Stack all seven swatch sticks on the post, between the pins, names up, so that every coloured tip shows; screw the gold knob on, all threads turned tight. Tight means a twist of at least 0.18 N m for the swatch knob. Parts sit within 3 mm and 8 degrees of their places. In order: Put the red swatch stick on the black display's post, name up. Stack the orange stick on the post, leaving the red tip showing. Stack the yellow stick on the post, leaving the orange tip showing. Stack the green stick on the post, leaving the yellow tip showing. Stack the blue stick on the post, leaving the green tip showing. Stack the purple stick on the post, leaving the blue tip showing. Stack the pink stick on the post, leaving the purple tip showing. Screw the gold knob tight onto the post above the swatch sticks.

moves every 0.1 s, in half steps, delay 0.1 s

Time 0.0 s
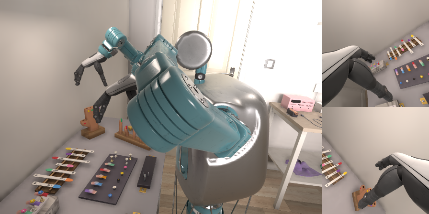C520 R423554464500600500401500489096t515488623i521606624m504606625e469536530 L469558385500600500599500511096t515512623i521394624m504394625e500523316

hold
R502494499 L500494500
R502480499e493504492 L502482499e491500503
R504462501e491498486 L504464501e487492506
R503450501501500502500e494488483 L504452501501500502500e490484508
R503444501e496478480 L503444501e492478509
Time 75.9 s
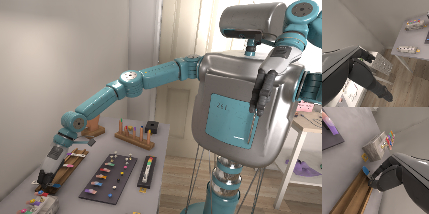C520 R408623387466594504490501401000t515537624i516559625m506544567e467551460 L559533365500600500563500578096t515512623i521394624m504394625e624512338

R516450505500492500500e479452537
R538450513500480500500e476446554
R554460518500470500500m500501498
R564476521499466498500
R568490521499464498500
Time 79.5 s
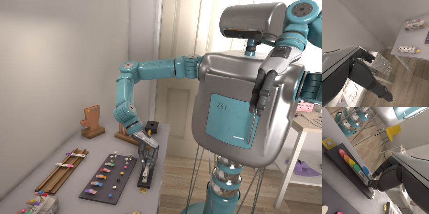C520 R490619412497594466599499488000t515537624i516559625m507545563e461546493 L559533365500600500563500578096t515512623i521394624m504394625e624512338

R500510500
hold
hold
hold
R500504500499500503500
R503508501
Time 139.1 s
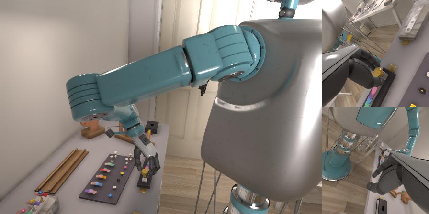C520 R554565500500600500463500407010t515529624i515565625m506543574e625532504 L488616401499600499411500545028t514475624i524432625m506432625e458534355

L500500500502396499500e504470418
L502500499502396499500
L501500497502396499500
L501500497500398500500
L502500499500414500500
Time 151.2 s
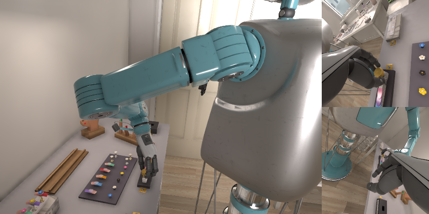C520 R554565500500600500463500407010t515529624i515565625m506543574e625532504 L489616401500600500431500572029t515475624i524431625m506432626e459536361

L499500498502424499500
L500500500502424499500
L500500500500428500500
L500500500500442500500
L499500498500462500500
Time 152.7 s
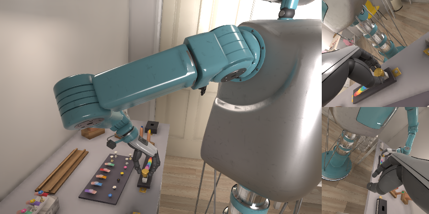C520 R555565500500600500463500407010t515529624i515565625m506543574e625532504 L489616401500600500400500500023t515473624i524436626m506436626e459533344

Lt502477493i499510497m500507496
hold
Li498511497m499508497
hold
hold
L500500500500522500500t502479493i498511496
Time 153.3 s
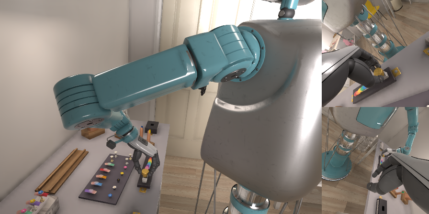C520 R554565500500600500463500407010t515529624i515565625m506543574e625532504 L489616401500600500400500500019t515470624i524436625m506437625e459533344

L501500502500544500500i498512496m500508497e496504537
L501500502500548500500t502478492
L501500502500544500500t502475491i498513496m500510496
L503500501500542500500t503473490i498514495m500511495
L503500501500540500500i498515495
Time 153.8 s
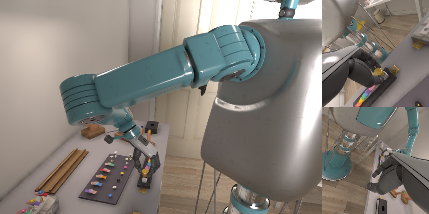C520 R554565500500600500463500407010t515529624i515565625m506543574e625532504 L489616401500600500406500534018t515470624i523436625m506437625e458535353

L503500501500540500500t502473490
L502500499500542500500
L500500500500542500500
L501500502500540500500
L503500501500540500500
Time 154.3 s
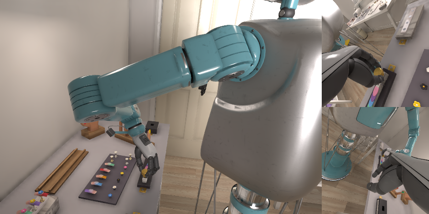C520 R554565500500600500463500407010t515529624i515565625m506543574e625532504 L489616401501600500423501564018t515470624i524437625m506437624e459536359

L503500501500542500500
L503500501500542500500e501498527
L503500501500540500500
L502500499502540499500
L502500499502540499500
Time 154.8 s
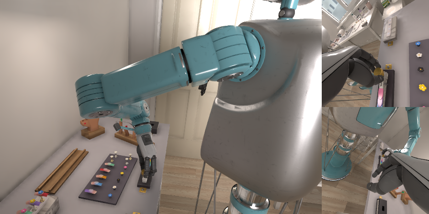C520 R554565500500600500463500407010t515529624i515565625m506543574e625532504 L489616401500600500451501587018t515470624i524437625m506437624e459537367

L503500501500542500500
L503500501500542500500
L503500501500540500500
L503500501500540500500
L502500499500542500500
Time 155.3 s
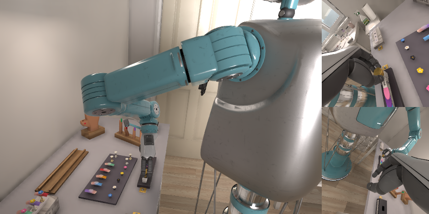C520 R554565500500600500463500407010t515529624i515565625m506543574e625532504 L489616401500600500490500600018t515470624i524436625m506437624e461537373

L502500499500538500500
L503500501500524500500
hold
hold
hold
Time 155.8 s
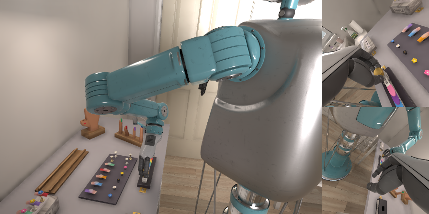C520 R554565500500600500463500407010t515529624i515565625m506543574e625532504 L489616401500600500513500599018t515469624i524436625m506437624e461537375

Lt501480493i498512496m500508497
Lt500493498i499504499m500503499
Lt500501500i500499500m500499500
Lt500501500i500499500m500499500
Lt500502500i500499500m500499500
Lt500502500i500498500m500498500
Lt500504500i500497500m500497500
Lt500503500
Lm500499500
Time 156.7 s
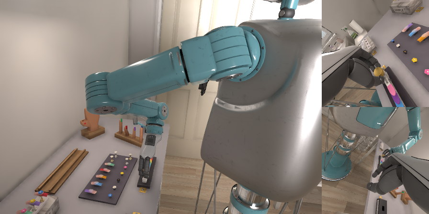C520 R554565500500600500463500407010t515529624i515565625m506543574e625532504 L489616401500600500512500599027t515474624i524432626m506432625e461537375

Lt500501500
L500500500500498500500
L500500500500484500500
L497500499500468500500m500499500
L497500499500448500500e494494481
L498500501500432500500
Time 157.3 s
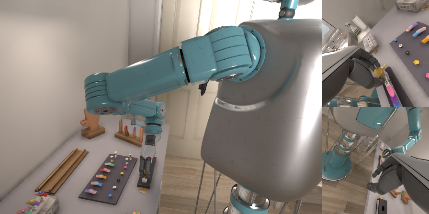C520 R554565500500600500463500407010t515529624i515565625m506543574e625532504 L489616401500600500496500600029t515475624i524431626m506431625e460537372

L498500501500424500500
L499500498500422500500
L499500498500422500500
L500500500500424500500
L500500500500424500500
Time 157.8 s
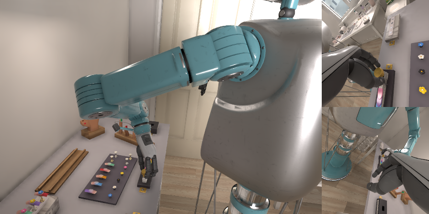C520 R554565500500600500463500407010t515529624i515565625m506543574e625532504 L489616401500600500432500574029t515475624i524431626m506431625e459536361

L497500499500424500500
L497500499502424499500e496484444
L500500500502428499500
L500500500500440500500
L500500500500456500500
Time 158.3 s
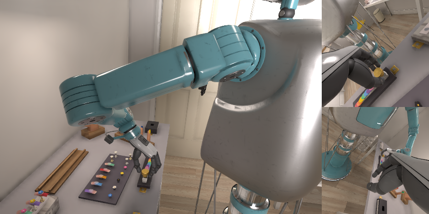C520 R554565500500600500463500407010t515529624i515565625m506543574e625532504 L489616401500600500401500515029t515475624i524431626m506431625e459533347

L502500499502476499500
hold
L500500500
Lt500498500i500505499m500502500
Lt500496500i500507499m500504500
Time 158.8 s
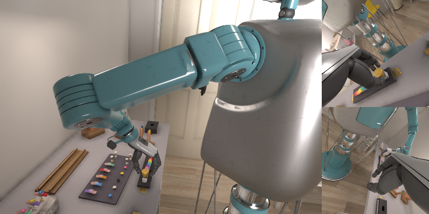C520 R554565500500600500463500407010t515529624i515565625m506543574e625532504 L489616401500600501400500499029t515475624i524431626m506431625e459532344

Lt500496500m500504500
Lt500496500i499504500m501505500
Lt500501500i499499500m501505500
Lm500505500
Lt500495499i500503499m500502499
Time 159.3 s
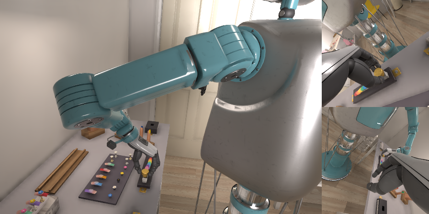C520 R554565500500600500463500407010t515529624i515565625m506543574e625532504 L489616401500600501400500499022t515473624i524435625m507436626e459532344

Lt501484496i499509498m499506497
Lt501483496
Lt502482494i498509497m499508496
Lt502481494i498510497m500509496
Lt502480494i498511497
hold
L500500500500504500500m500509496
L500500500500522500500
L500500500500540500500
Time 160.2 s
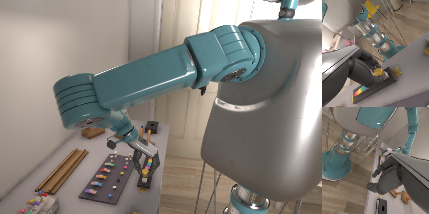C520 R554565500500600500463500407010t515529624i515565625m506543574e625532504 L489616401500600501400500502018t515470624i524437625m507437625e459533345

L500500500498546501500
L500500500498544501500
L500500500500542500500
L500500500500540500500e499502534
L500500500500540500500
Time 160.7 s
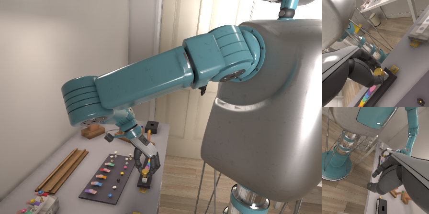C520 R554565500500600500463500407010t515529624i515565625m506543574e625532504 L489616401500600500407500538019t515470624i524437625m507437625e459535353

L500500500500540500500
L500500500500540500500
L500500500500540500500
L500500500500542500500
L500500500500542500500
